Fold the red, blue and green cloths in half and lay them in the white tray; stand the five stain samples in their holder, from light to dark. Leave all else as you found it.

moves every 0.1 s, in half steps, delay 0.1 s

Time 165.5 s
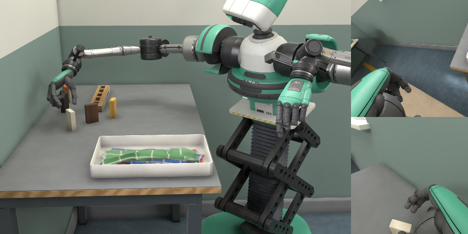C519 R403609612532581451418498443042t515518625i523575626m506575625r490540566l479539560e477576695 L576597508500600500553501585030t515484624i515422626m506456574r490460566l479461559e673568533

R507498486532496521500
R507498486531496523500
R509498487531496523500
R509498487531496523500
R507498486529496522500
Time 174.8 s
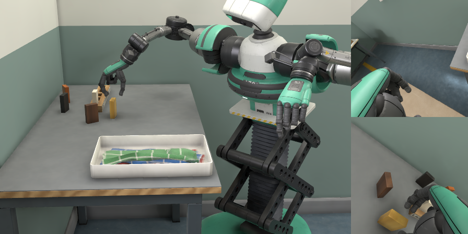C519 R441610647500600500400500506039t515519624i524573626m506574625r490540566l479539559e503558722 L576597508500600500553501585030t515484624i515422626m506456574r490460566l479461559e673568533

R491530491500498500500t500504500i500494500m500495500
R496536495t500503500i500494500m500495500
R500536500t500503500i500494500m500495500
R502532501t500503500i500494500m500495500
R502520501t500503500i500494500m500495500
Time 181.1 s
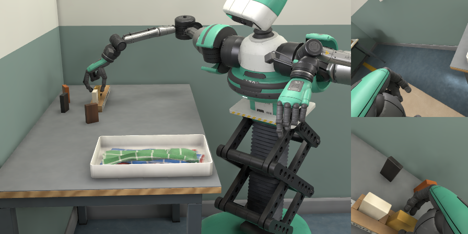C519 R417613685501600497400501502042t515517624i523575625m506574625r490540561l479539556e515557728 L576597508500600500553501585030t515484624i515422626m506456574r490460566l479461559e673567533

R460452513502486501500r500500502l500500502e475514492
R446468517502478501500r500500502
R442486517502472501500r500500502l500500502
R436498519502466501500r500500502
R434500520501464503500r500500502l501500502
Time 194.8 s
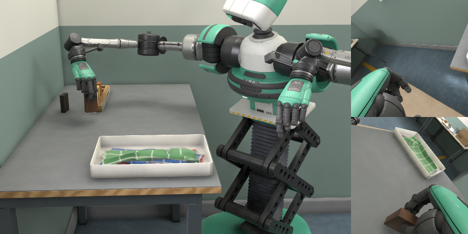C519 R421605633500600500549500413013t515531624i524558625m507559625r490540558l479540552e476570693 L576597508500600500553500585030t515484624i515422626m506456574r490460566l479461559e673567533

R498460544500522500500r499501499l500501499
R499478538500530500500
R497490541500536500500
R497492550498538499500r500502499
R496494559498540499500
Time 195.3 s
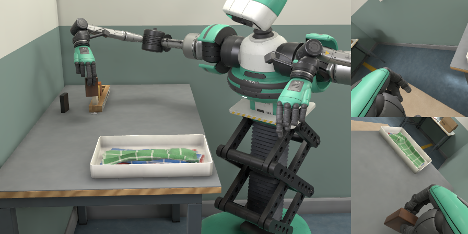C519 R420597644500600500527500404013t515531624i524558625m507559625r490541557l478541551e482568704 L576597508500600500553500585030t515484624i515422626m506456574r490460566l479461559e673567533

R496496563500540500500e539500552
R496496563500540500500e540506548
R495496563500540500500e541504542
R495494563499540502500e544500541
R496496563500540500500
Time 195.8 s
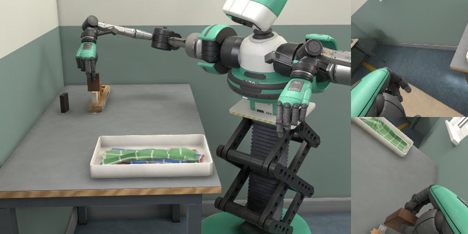C519 R419596661500600499488499401013t515531624i524558625m507559625r490543556l478541551e493568716 L576597508500600500553501585030t515484624i515422626m506456574r490460566l479461559e673567533

R496494563500540500500
R496494563500540500500
R495496565500540500500
R495494565500540500500
R496494563500540500500
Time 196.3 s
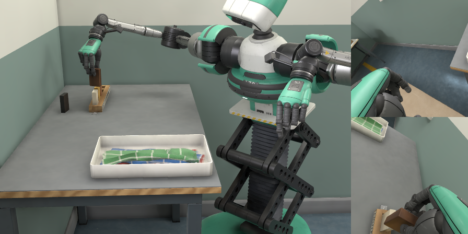C519 R418595676500600499457499410013t515531624i524558625m507559625r490543556l478541551e503568723 L576597508500600500553501585030t515484624i515422626m506456574r490460566l479461559e673568533

R496494563499540502500
R495494563499540502500
R495494565500540500500e530502516
R496496563500540500500e527500514
R496496563500540500500
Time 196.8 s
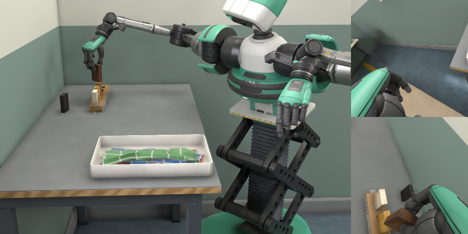C519 R417594694499600498426498433013t515531624i524558625m507559625r490543556l478541551e512567728 L576597508500600499553501585030t515484624i515422626m506456574r490460566l479461559e673567533

R496496563500540500500
R495494563500540500500
R495494563500540500500
R495496561500540500500
R497498553500538500500
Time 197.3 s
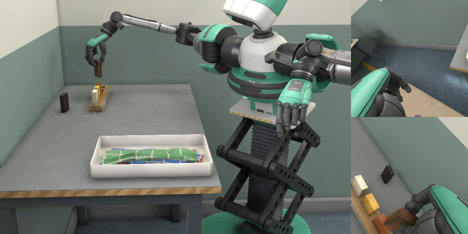C519 R416593709499600497408498460013t515531624i524558625m507559625r490543556l478541551e518564730 L576597508500600500553500585030t515484624i515422626m506456574r490460566l479461559e673567533

R498502542500536500500
R499518533500528500500
R499538529502518501500
R499556520502514501500
R501564507500512500500
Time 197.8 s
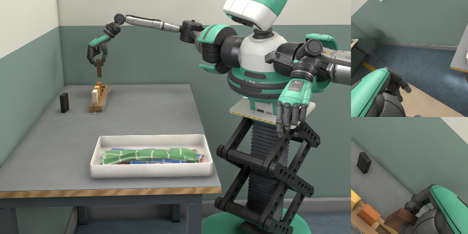C519 R415598718498600498401498484013t515531624i524558625m507559625r490543556l478541551e522563731 L576597508500600500553501585030t515484624i515422626m506456574r490460566l479461559e673567533

R502560501500510500500
R500548500500508500500
R501530498
R501514498
hold
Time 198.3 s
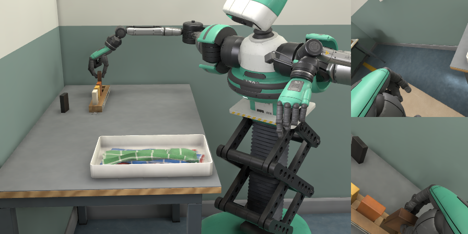C519 R415610719498600498400498491013t515531624i524558625m507559625r490543556l478541551e523564732 L576597508500600500553501585030t515484624i515422626m506456574r490460566l479461559e673567533

hold
hold
hold
R500506500498502499500
R501514503497502496500
R501514503
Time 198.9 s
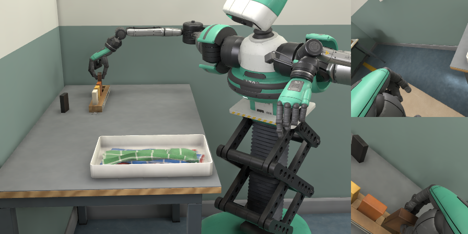C519 R415612719499600497400499492013t515531624i524558625m507559625r490543556l478541551e523564732 L576597508500600500553501585030t515484624i515422626m506456574r490460566l479461559e673567533

R502510501
R501512498
R501516498
R502522501
R500528500
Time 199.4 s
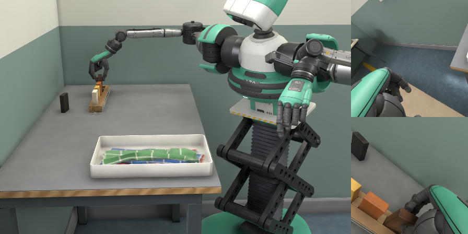C519 R416613719499600496400499492012t515530624i524557625m507558624r490543556l478541551e523564732 L576597508500600500553501585030t515484624i515422626m506456574r490460566l479461559e673567533

R499532502
R497530501i498491497m499493498
R499522502
hold
hold
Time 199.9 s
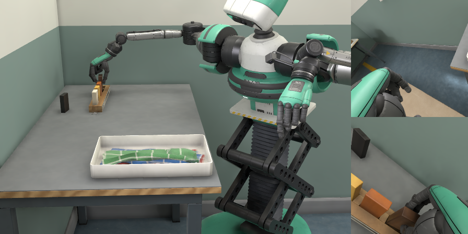C519 R416616719499600496400499492012t514530624i523557625m506558625r490543556l478541551e523565732 L576598508500600500553501585030t515484624i515422626m506456574r490460566l479461559e673567533

hold
R499502502e500506500
R499488502
R497476501
R500468500
R503478499
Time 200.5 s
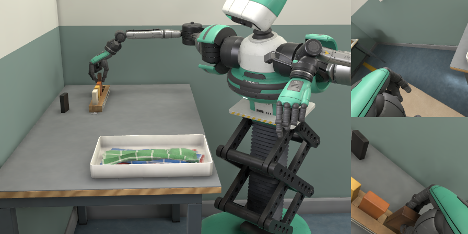C519 R415613719500600497400500491013t514531624i523558626m506559625r490543556l478541551e523565732 L576597508500600500553501585030t515484624i515422626m506456574r490460566l479461559e673568533

hold
hold
hold
R500508500505498512500
R503512499510496523500
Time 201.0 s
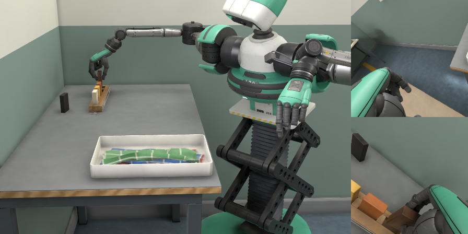C519 R415613719495600499401495491013t514531624i523558626m506559625r490543556l478541551e524565732 L576597508500600500553500585030t515484624i515422626m506456574r490460566l479461559e673568533

R504510500508496520500
hold
hold
R498500499
hold
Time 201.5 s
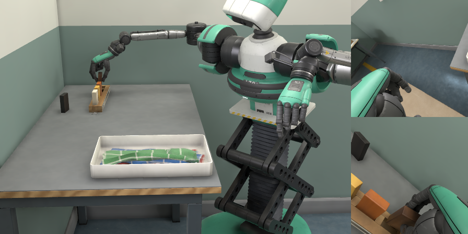C519 R415614719489599501401489489013t514531624i523558626m506559625r490543556l478541551e527565733 L576597508500600500553501585030t515484624i515422626m506456574r490460566l479461559e673568533

R500502500497502492500
R497506501492502485500
R496510500490500481500
R496510500491500482500
R497504501495500488500
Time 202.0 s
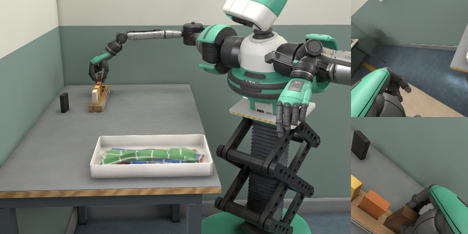C519 R415616719500600495400500490013t514531624i523558626m506559625r490543556l478541551e522566732 L576597508500600500553501585030t515484624i515422626m506456574r490460566l479461559e673568533

R500500500
Ri499489496m499491496
hold
R502498501502500501500
R504496500504500509500
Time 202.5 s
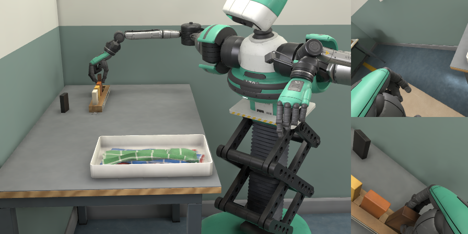C519 R415616719502600495401501490013t514531624i525558626m505559625r490543556l478541551e521566731 L576597508500600500553501585030t515484624i515422626m506456574r490460566l479461559e673568533

R505494498507500517500
R507496499506500514500
R503502499
R500512500
R498518499
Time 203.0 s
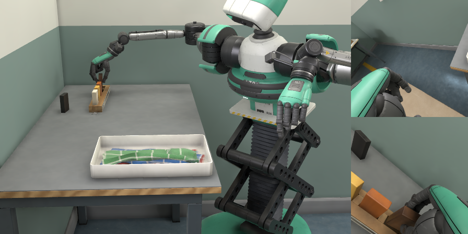C519 R416616719494600499401494490013t514531624i525558626m505559625r490543556l478541551e525565732 L576597508500600500553501585030t515484624i515422626m506456574r490460566l479461559e673568533

R500518500
R502524501
R500530500
R497530501
R497524501
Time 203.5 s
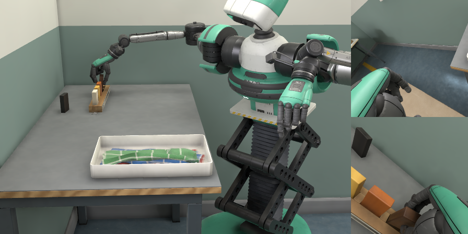C519 R416619719493600499401493490012t514530624i525557625m505558624r490543556l478541551e526566732 L576598508500600500553501585030t515484624i515422626m506456574r490460566l479461559e673568533

hold
Ri497492497m500493498
hold
R497514501
R497504501
R497490501
R497478501e502500501
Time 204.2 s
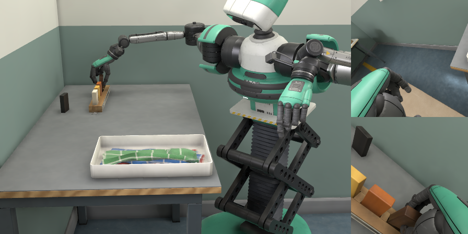C519 R416618719494600498401494490013t514530624i523558625m505559625r490543556l478541551e525565732 L576597508500600500553500585030t515484624i515422626m506456574r490460566l479461559e673568533

R500470500e502500501
R502476501i499490496m500492496e502500501
hold
hold
hold
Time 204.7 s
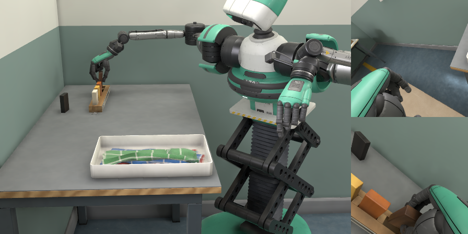C519 R416614719494600499401494490013t514530624i524558625m506559625r490543556l478541551e526566732 L576597508500600500553501585030t515484624i515422626m506456574r490460566l479461559e673567533

R498506499501508494500
R498512499499514488500
R498516499498516486500
R499516502500514487500
R499510502500510491500
